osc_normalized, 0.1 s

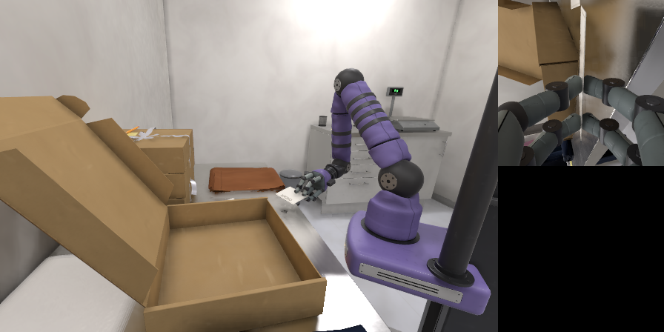R 351 -9 47, 43 87 -26, -12 -23 -97, 0, tips 19 -4 146, 18 7 146, -18 5 146, -18 -6 145. Camera 171 792 398, 42 -86 -30, -89 -45 2

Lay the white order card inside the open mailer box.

[0.044, 0.045, 0.074, -0.002, -0.001, 0.055, 1.00, 0.000, 0.000, 0.000, 0.000, 0.000, 0.000, 0.000, 0.000, 0.000, 0.000, 0.000, 0.000]
